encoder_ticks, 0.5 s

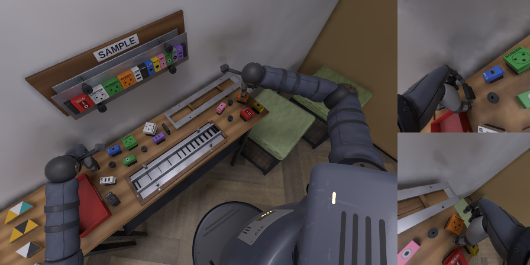R joints 72 54 -67 108 45 -109 97, 549 -337 74, 0 0 -100, 56 -83 0, 43, tips 15 7 125, 15 87 126, 6 43 75, -10 40 66, -21 39 60. L joints 47 51 -32 96 47 -80 29, 611 355 47, 0 0 -100, -100 -7 0, 32, tips 15 -14 124, 15 -79 125, 6 -43 74, -10 -41 66, -21 -39 60. Torso joints 549. Base. Camera 181 132 711, 41 -25 -88, -54 -84 -2
2869,2665,1286,3274,2562,810,3147,43,15,7,125,15,87,126,6,43,75,-10,40,66,-21,39,60,2579,2632,1681,3143,2581,1143,2375,32,15,-14,124,15,-79,125,6,-43,74,-10,-41,66,-21,-39,60,549,0,0,2048

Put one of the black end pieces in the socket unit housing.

2869,2665,1286,3274,2562,810,3147,44,15,7,125,15,87,126,6,43,74,-10,40,66,-21,39,60,2572,2632,1680,3141,2578,1151,2376,25,15,-19,124,16,-70,125,6,-43,74,-10,-41,66,-21,-39,60,549,0,0,2048
